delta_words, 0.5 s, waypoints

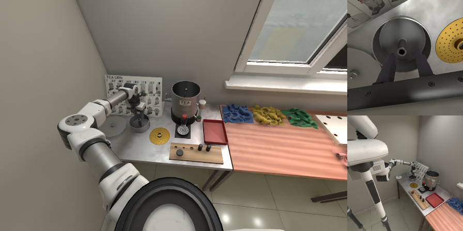R -234 639 566, 1 100 1, 96 0 -29, 36. Base. Camera 742, 0 74 67, 100 0 0

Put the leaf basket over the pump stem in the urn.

R left 10 down 12 near 2 ccw 2 B500500500
